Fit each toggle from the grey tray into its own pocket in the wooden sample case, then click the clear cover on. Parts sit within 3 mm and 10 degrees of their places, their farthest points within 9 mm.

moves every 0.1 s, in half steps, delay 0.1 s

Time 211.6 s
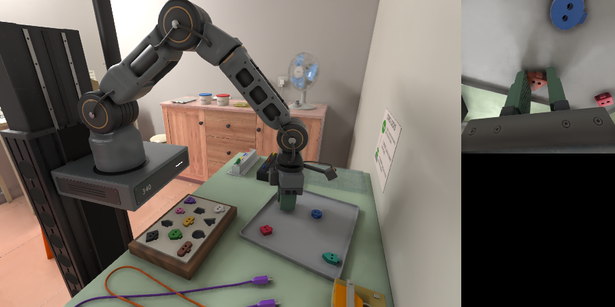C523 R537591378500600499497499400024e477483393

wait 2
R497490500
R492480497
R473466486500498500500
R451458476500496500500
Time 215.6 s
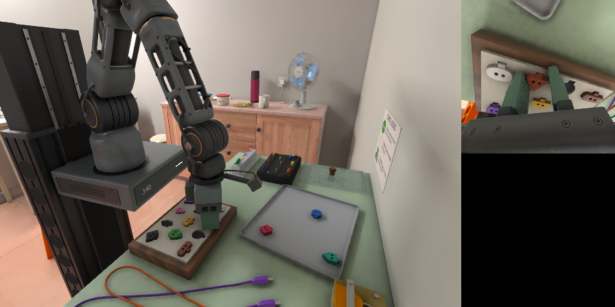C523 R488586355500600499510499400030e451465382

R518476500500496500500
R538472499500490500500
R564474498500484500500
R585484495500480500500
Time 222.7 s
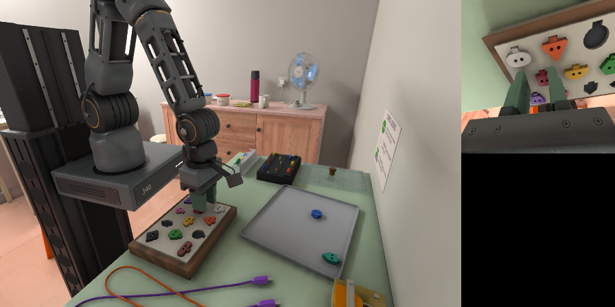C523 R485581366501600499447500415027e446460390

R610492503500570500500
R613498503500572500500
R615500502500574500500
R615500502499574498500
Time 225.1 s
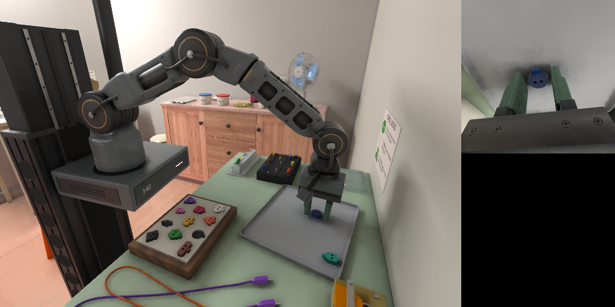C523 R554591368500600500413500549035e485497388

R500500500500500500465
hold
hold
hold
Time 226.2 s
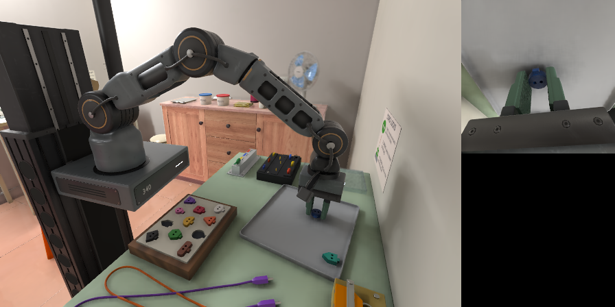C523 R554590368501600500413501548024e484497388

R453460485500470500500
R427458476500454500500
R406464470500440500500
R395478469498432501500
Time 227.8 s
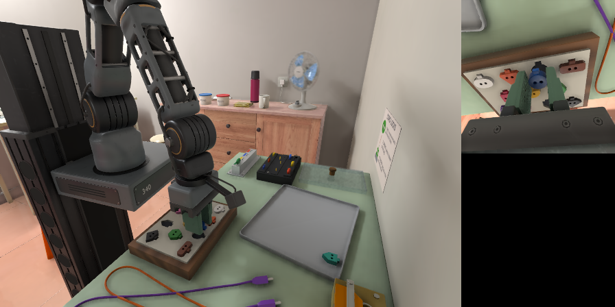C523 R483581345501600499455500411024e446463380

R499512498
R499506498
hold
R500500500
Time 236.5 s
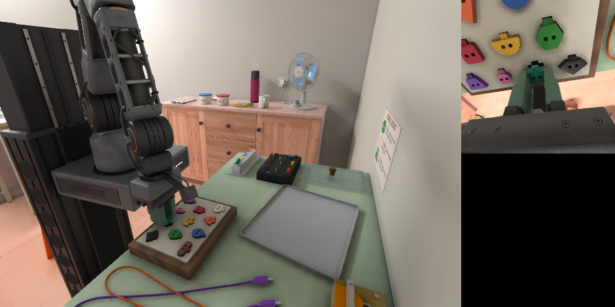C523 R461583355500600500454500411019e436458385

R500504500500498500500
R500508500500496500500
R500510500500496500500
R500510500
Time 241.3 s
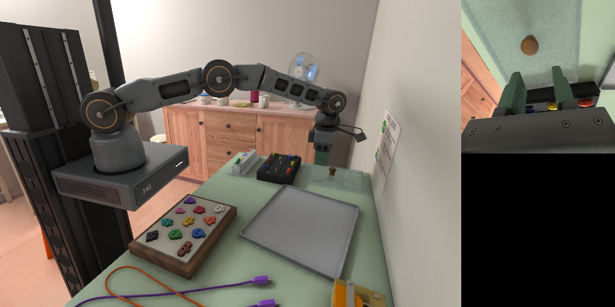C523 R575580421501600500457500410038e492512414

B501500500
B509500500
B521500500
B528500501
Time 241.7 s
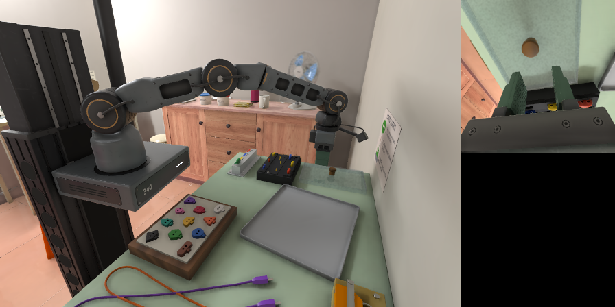C523 R577579421501600500457500410038e493511414

B524500501
hold
hold
hold
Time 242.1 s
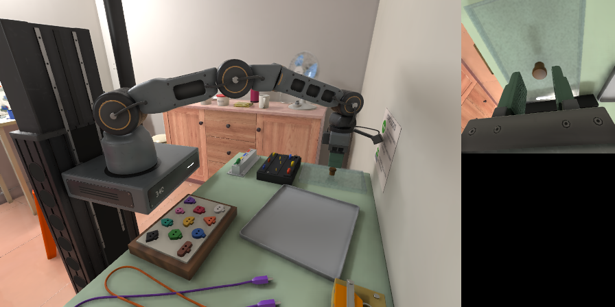C523 R585580418501600500457500410038e502512411

hold
hold
hold
R499512498
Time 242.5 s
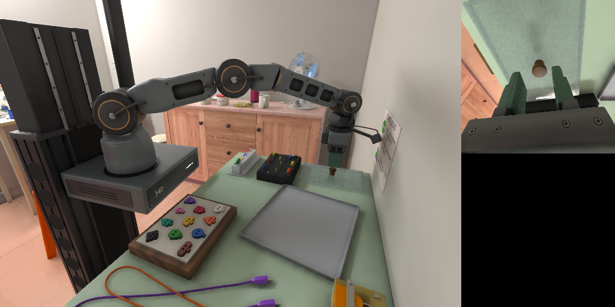C523 R584580418501600500457500410038e502511411

R499526498
R496536498
R497536500500500500494
R500530500
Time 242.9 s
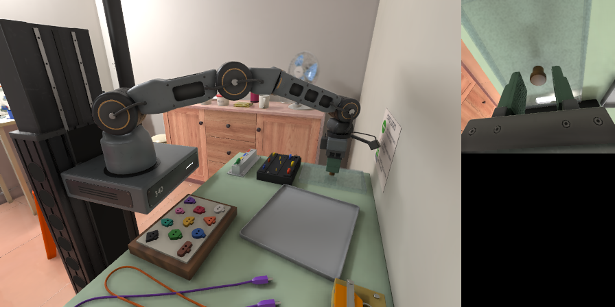C523 R584585418501600500457500410038e502513411

R500522500
hold
R500502500
hold
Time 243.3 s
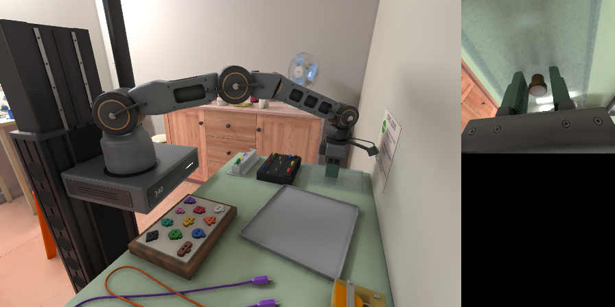C523 R584589418501600500457500410032e503515411

R500500500500500500468
hold
hold
hold
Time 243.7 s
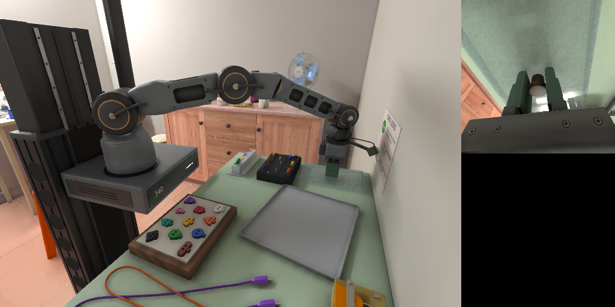C523 R584589418501600500457500410021e503516411

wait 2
R500488500
R500476500
R500456500
R497444497
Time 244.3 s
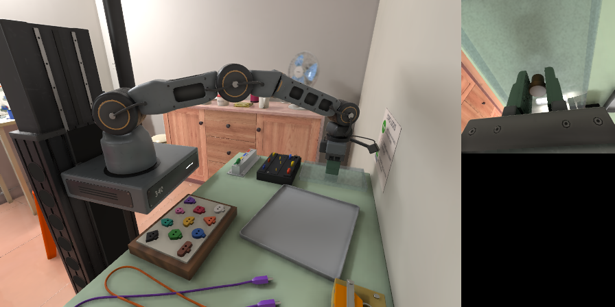C523 R584586418501600500457500410021e502514411

R489440493500496500500
R478444487500490500500
R457454474500482500500
R435468464500474500500
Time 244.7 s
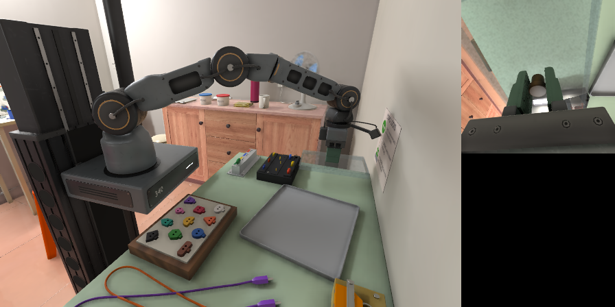C523 R581575416501600500461500408021e500504410

R417482455500468500500
R409492449501464502500
R406498446501464502500
R405500444498464501500
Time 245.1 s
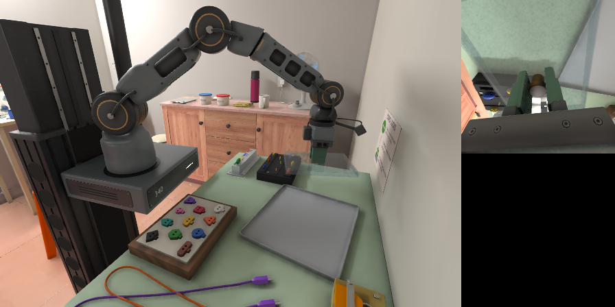C523 R563572406501600500485501401021e489484406

R405500447498462501500
R405498447500462503500
R406498446501462502500
R406498446500462500500
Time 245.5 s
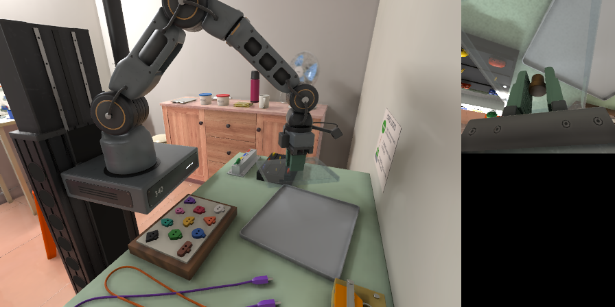C523 R543572394501600500513500401021e477472401

R406500446498462501500
R406498446498462501500
R406498446498462501500
R406498446498464501500
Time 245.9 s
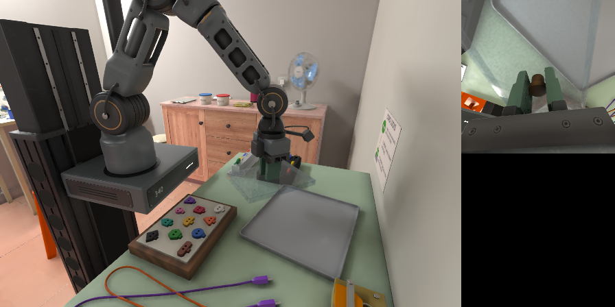C523 R523572383501600500540500408021e466464396

R406500446498464501500
R406498446501462502500
R406498446501462502500
R406498446498462501500
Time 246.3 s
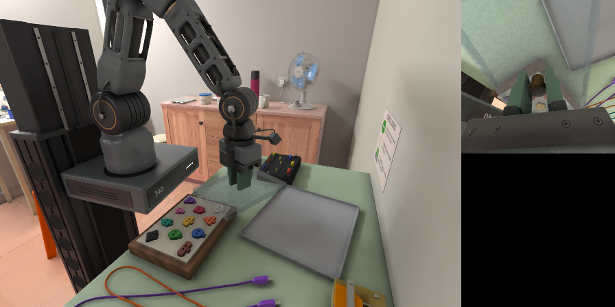C523 R503572371501600500564500423021e454458393

R406500446498462501500
R409500446498464501500
R419506451498468501500
R432512461498472501500
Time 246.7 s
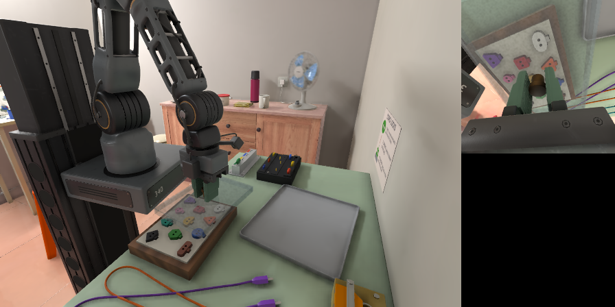C523 R484572360501600500582499443021e444455392

R455522472500482500500
R477528483500490500500
R491526492
R497520497
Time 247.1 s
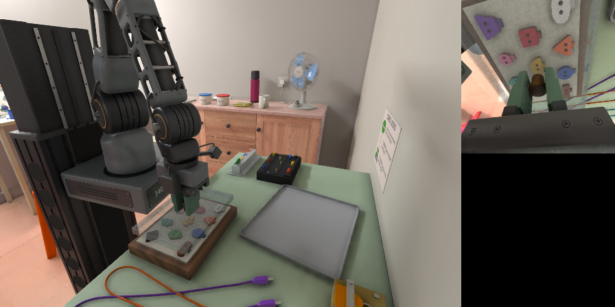C523 R475578355501600500589499454021e443456388

R500510500
hold
hold
hold
R500502500
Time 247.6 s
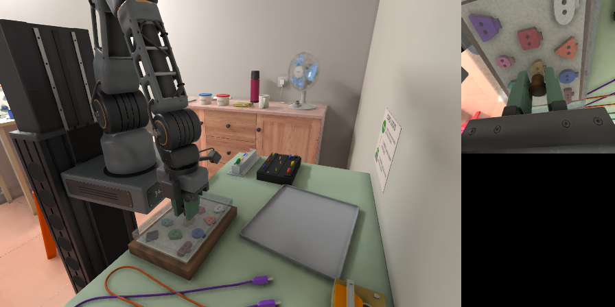C523 R475580355501600499589499454021e445457385

R500508500
R500512500
R500512500
R500508500
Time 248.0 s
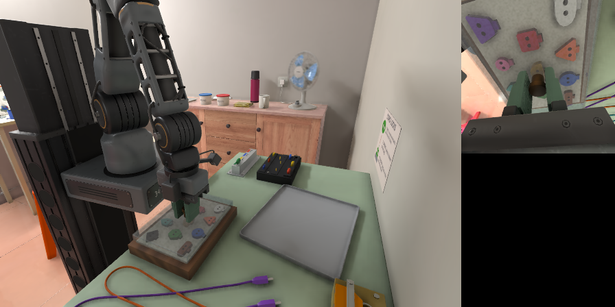C523 R475582355501600500589499454021e446458384

R500506500
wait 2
R500506500
R500510500
R500514500
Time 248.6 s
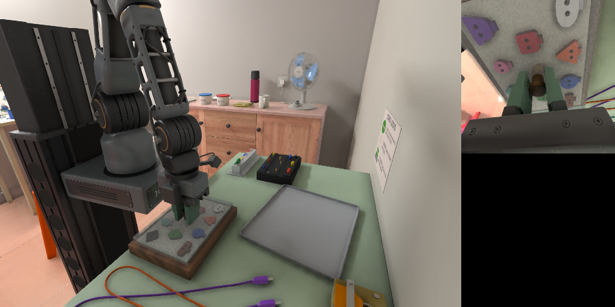C523 R475583355501600499589499454021e447458383

R500520500
R500522500
R500524500
R500526500
R500524500
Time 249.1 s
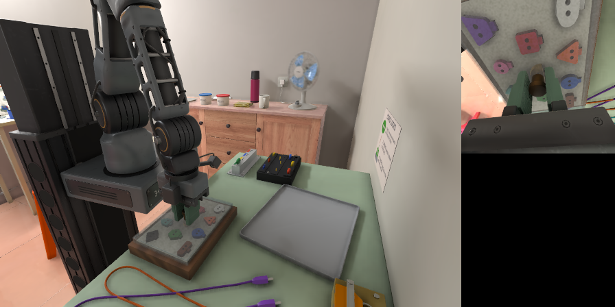C523 R475583355501600499589499454021e447458383

R500516500
R500508500
R500502500
R500496500
R500494500
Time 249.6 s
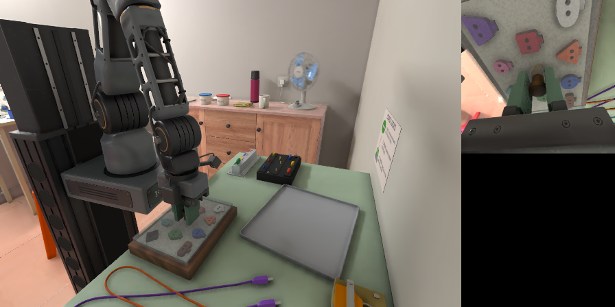C523 R475583355501600499589499454021e447458383

hold
hold
R500496500
R502500499501500502519
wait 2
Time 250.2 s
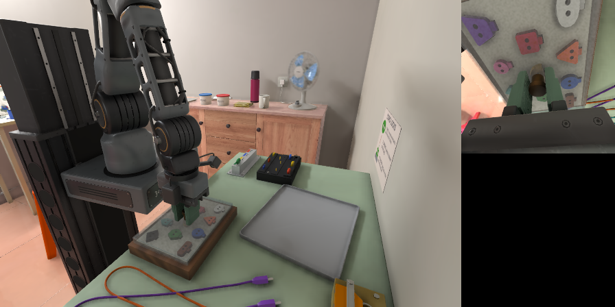C523 R475583355501600500589499454021e447458383

hold
R498500501
hold
R500498500
R500486500
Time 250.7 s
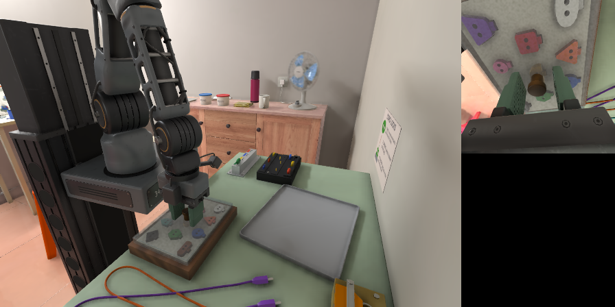C523 R475583355500600500589500454040e447458383

R503468497499500498530
R508446494
R515428487
R520420483
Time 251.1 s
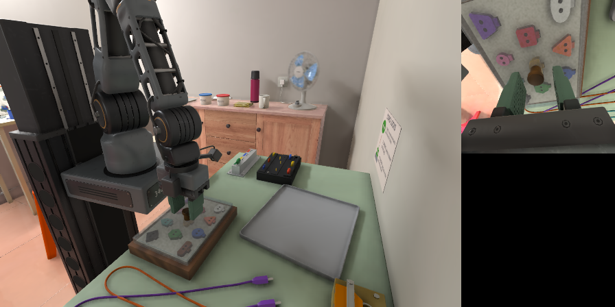C523 R476576354501600499589499454040e443456387

R521424482
R517440486
R511458491
R506478495
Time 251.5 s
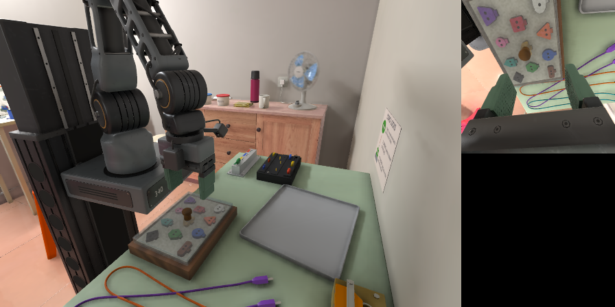C523 R480561351501600499589499454070e435453395

hold
hold
hold
hold
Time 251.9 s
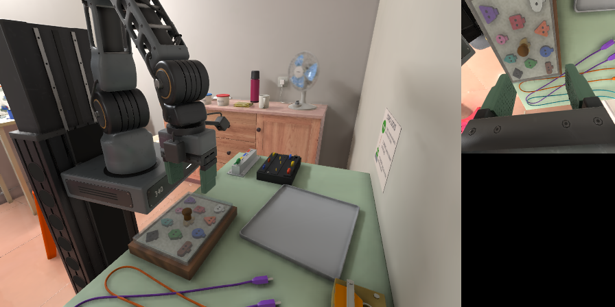C523 R480558350501600499589499454070e434453396

R500500500
hold
hold
hold
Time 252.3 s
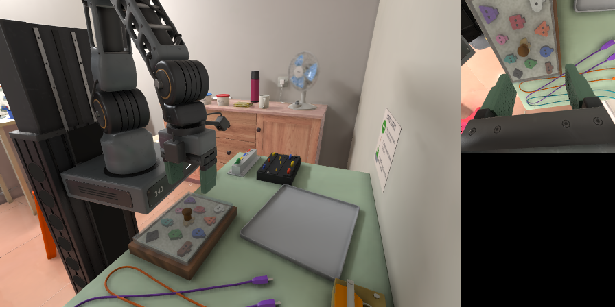C523 R480558350501600499589499454070e434453396

hold
hold
hold
hold
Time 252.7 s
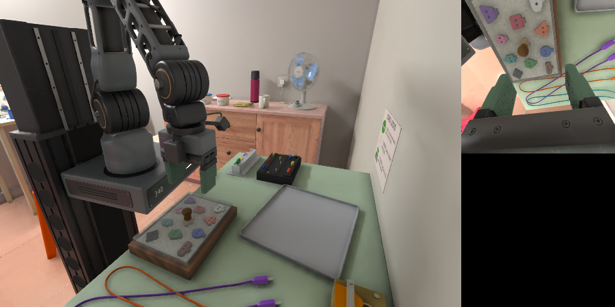C523 R480558350501600499589499454070e434453396

done
